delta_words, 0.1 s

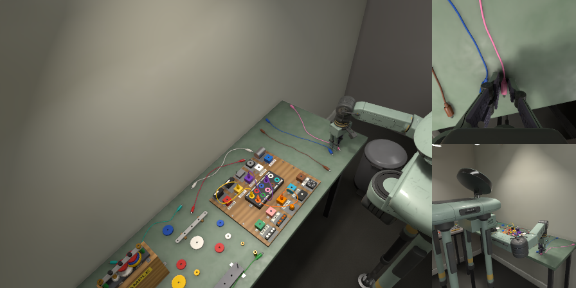R 439 1109 939, 0 100 0, 87 0 50, 18. Base. Camera 1129, -10 73 67, 99 14 0

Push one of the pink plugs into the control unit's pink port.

R right 0 close 8 B500500500
